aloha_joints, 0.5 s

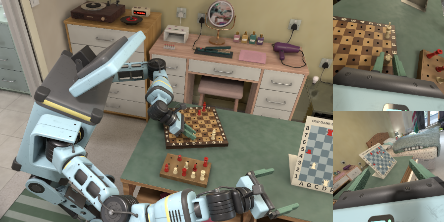R joints 100 46 -37 54 -82 38 -32, 786 -453 1169, 93 35 -8, 34 -93 -15, 110. L joints 120 15 -96 108 -141 85 94, 572 -12 981, 79 -6 -62, -7 -100 1, 24. Torso joints 397. Base. Camera 431 -981 1848, 1 80 -60, 100 0 2
[2.098, 0.256, -1.674, 1.884, -2.468, 1.492, 1.646, 0.22, 1.753, 0.797, -0.641, 0.948, -1.423, 0.657, -0.553, 1.00, 0.397, 0.000, 0.000, 0.000]

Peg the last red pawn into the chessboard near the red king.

[2.158, 0.250, -1.632, 1.893, -2.401, 1.493, 1.605, 0.22, 1.750, 0.797, -0.640, 0.947, -1.421, 0.657, -0.557, 1.00, 0.398, 0.000, 0.000, 0.000]
